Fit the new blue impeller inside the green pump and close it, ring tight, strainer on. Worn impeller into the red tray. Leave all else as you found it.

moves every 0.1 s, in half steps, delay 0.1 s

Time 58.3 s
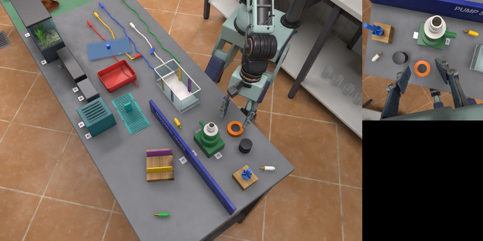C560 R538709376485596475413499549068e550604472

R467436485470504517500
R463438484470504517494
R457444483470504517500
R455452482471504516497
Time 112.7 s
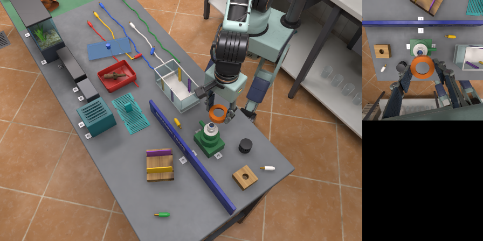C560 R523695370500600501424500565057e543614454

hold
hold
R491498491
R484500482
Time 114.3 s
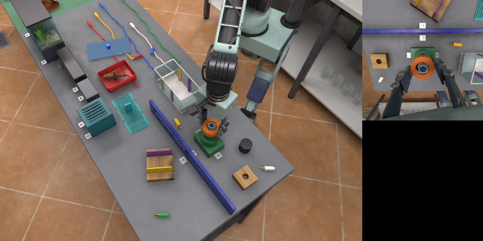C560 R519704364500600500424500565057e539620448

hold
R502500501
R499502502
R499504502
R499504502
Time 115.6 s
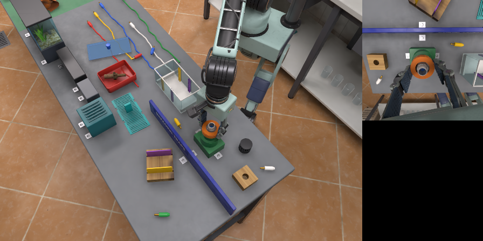C560 R519708365500600500424500565057e539620448

R500500500
hold
hold
hold
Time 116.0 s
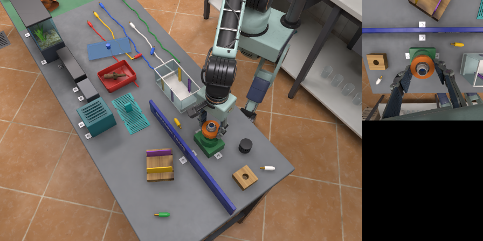C560 R519708365500600500424500565057e539620448

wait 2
R500502500500544500500
R500502500500588500500
R500502500499604502500
R500502500499604502500
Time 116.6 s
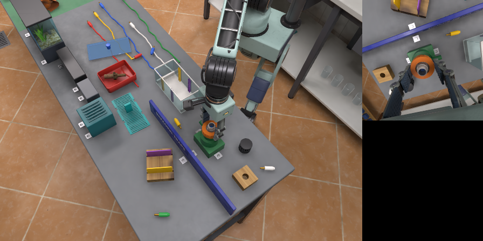C560 R519708365500600500466500594057e542620447

R500504500500604500500
R499504502500604500500
R499502502502604501500
R499502502502604501500
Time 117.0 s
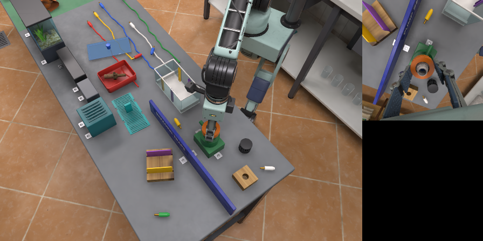C560 R519708364500600500542500591057e546619446

R498502504500604500500
R498502504502604501500
R498502504502606501500
R500502504502604501500
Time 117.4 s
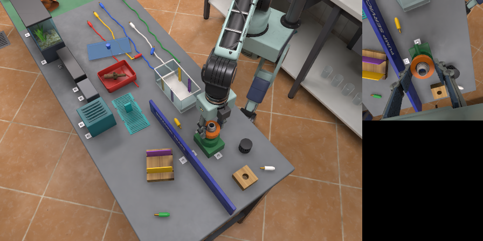C560 R518708364500600500594500534057e550619444

R500502504502604501500
R500502504502604501500
R500502504502604501500
R502502505502604501500
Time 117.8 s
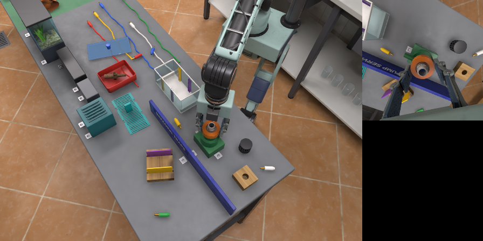C560 R518708364500600499591500458057e553620443

R502502505502604501500e527504488
R503502503502604501500
R503502503502604501500
R503502503502604501500
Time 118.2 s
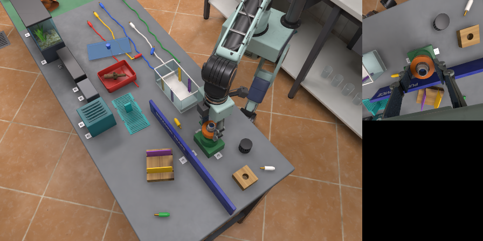C560 R518708364500600499534499406057e558620441

R503502503502604501500
R503502503502604501500
R504502502502604501500
R504502502502606501500
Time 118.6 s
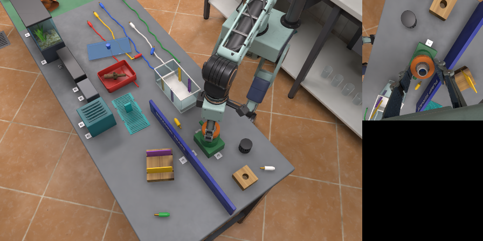C560 R518708365500600500458500409057e563622439

R504502502500606500500
R502502501500604500500
R502502501502604501500
R502502501500598500510
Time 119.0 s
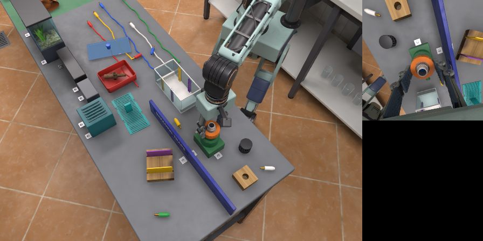C560 R518708365500600500406500466057e567623436

R502502501500560500500
hold
hold
R498500499500494500500
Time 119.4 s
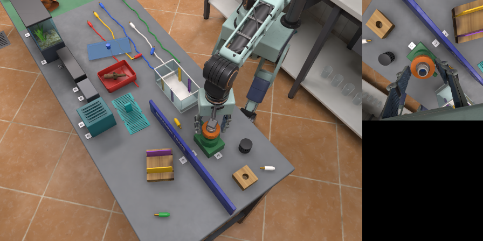C560 R519709365500600500400500492067e568624436

R500500500500458500500e497500501
R500500500500418500500
R500500500500400500500
R498500499500398500500
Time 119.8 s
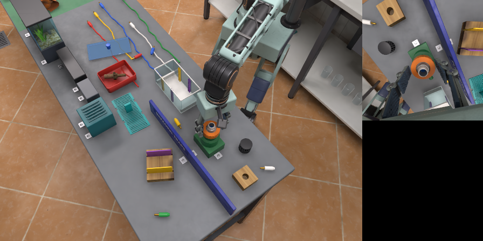C560 R519709365500600500416500445067e566623437

R500500500500398500500
R500498500500398500500
R500500500500398500500
R500500500501398498500
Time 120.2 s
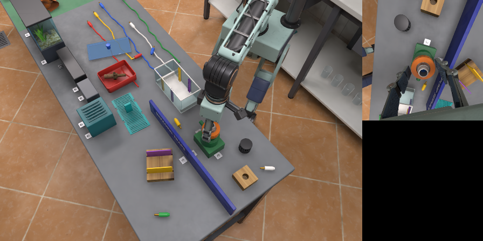C560 R519709365500600500477500403067e562621439

R500500500501398498500
R500500500500398500500
R500500500500398500500
R500500500500400500500
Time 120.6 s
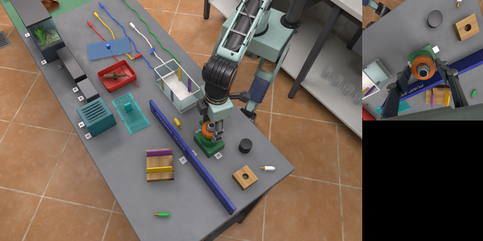C560 R519709365500600500551500414067e557620441

R500500500500398500500
R500500500500398500500
R500500500501398498500e486500502
R500500500501398498500
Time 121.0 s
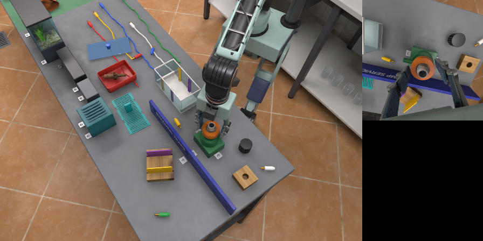C560 R518708365500600500596500474067e553619443

R501500498500398500500
R500500500500400500500
R500500500500398500500
R500500500500404500500
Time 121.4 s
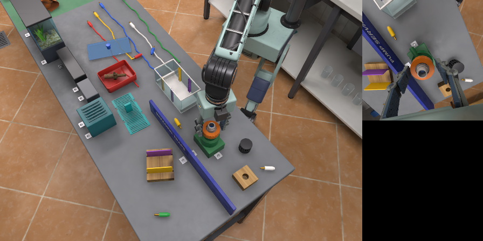C560 R519709365500600500588500548067e549619444

R500500500500440500500
hold
hold
R500500500500500500479
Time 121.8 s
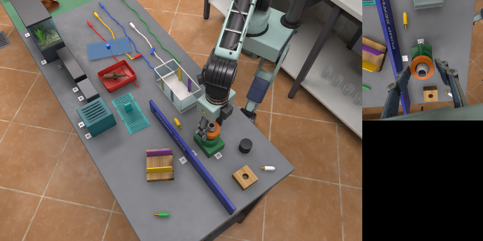C560 R519709365500600500572500569067e548619445

hold
hold
hold
hold
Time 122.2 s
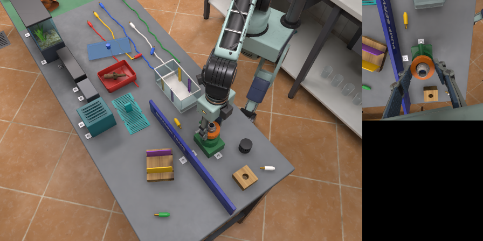C560 R518708364500600500572500570057e548619445

hold
R501500503500508500500
R501500503500544500500
R501500503500580500500
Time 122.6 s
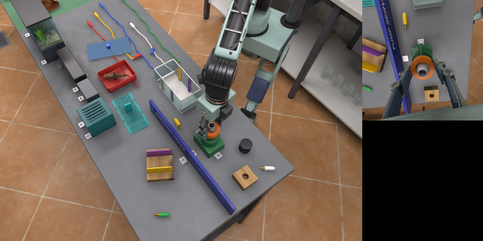C560 R518708364500600500581500559056e549619445

R501502503500598500500
R501502503500604500500
R501502503500604500500
R501502503500604500500
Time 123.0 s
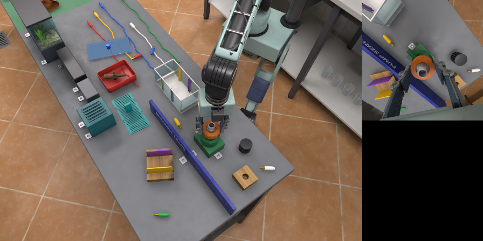C560 R518709364500600500599500489056e552619443

R501502503500604500500
R501502503500602500500
R501502503500602500500
R501500503500604500500
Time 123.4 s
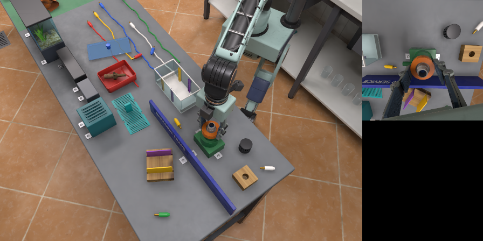C560 R518709364500600500564500423056e556620441

R501500503499604502500e527504488
R501500503501602503500
R501500503502602501500
R501500503500604500500
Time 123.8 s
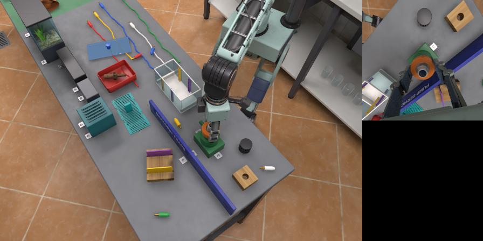C560 R518709364501600500493500400056e561621439

R501500503501604503500
R501500503501602503500
R501500503502604501500
R501500503502604501500
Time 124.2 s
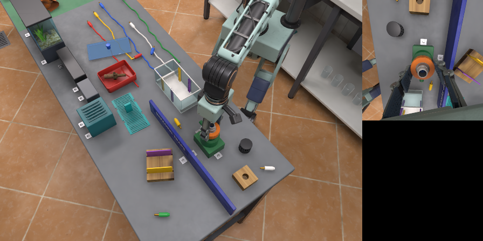C560 R518709364501600500425500433056e565623437

R501500503501602503500
R501500503501598503500
R501500503502560501500
R501500503502522501500
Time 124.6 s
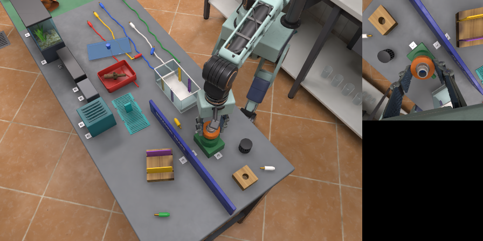C560 R518709364501600500400501490056e568624435

hold
hold
R501500503502500501511
hold
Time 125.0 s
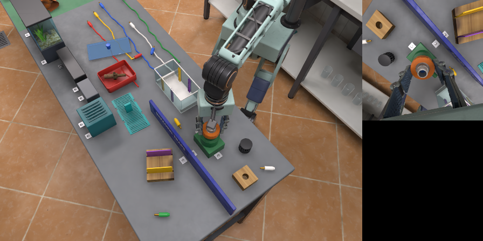C560 R518709364501600500400501492057e568624435

hold
hold
R498500499500494500500
R500500500500458500500
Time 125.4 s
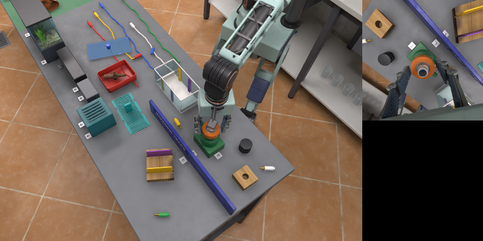C560 R519709365500600500400500490068e568625435

R500500500500420500500
R500500500500402500500
R498500499500398500500e485492509
R500500500500398500500
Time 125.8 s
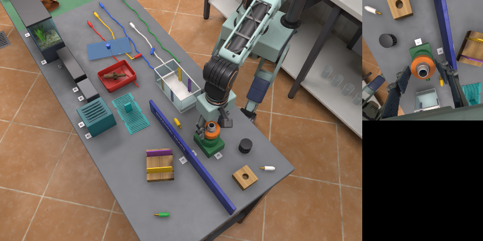C560 R518709365500600500428500431068e565623437

R500500500500398500500
R500500500501398498500
R500500500501398498500
R500500500500398500500
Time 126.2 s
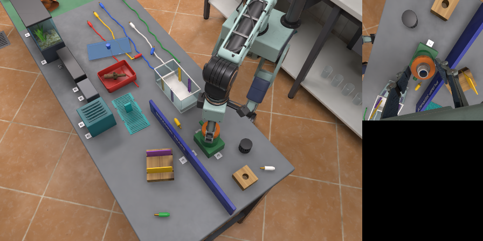C560 R519709365500600500497500400068e560621439

R500498500500398500500
R500500500501400498500
R500502500501400498500
R500500500500398500500
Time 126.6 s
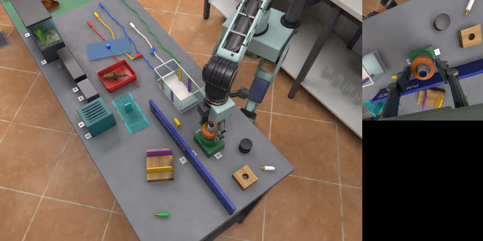C560 R518709365500600500567500425068e556620441

R500498500500398500500
R500500500501396498500e487500505
R500500500501398498500
R503500499500398500500
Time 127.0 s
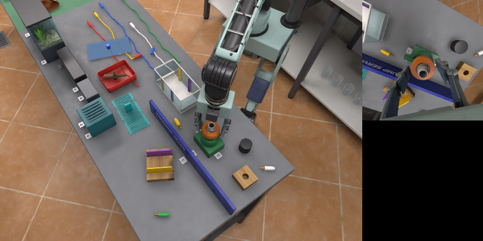C560 R519709365500600500600500493068e552620443

R500500500500398500500
R500500500500400500500
R500500500501406498500
R500500500500442500500
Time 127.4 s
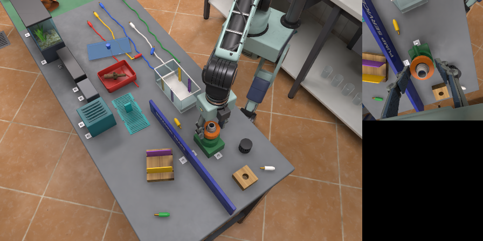C560 R519709365500600500578500562068e548619445

R498502499500480500500
R500500500
R500500500500500500478
hold
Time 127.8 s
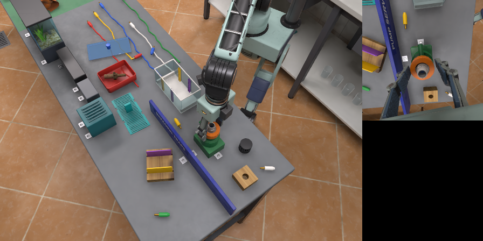C560 R518709365500600500572500569066e548619445

hold
hold
hold
hold
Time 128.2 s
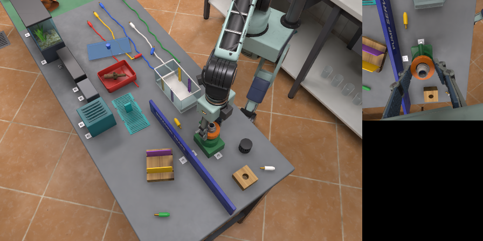C560 R518709365500600500572500569057e548619445

R502500501500508500500
R502500501500546500500
R502500501500586500500
R502500501500604500500
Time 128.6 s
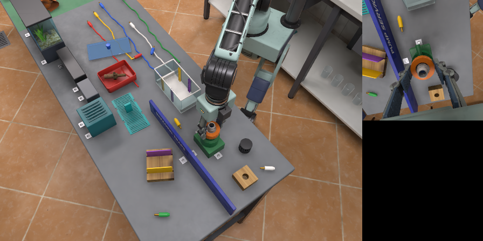C560 R518709365500600500591500542057e549619444

R502500501500608500500
R502500501500612500500
R501500503500612500500
R501500503499608502500
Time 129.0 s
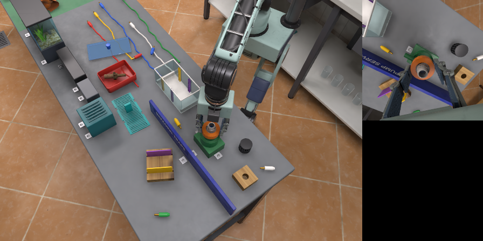C560 R518709364500600500593500463057e553620442

R501500503499608502500
R501500503500610500500
R501500503500610500500
R501500503500610500500e528506486
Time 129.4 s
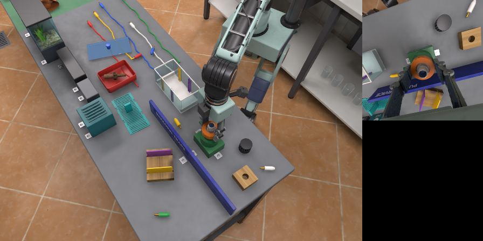C560 R518709364500600500537500407057e558620441

R501500503500610500500
R501500503500608500500
R499500502502608501500
R501500503502596501500
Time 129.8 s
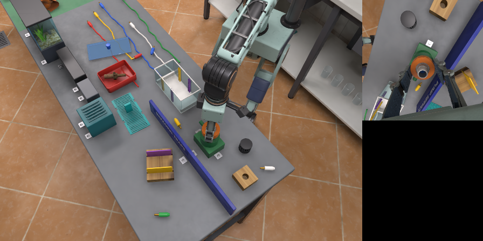C560 R518709364500600500458500409057e563622438

R501500503502584501500
R501500503502568501500
R501500503502552501500
R501500503502540501500
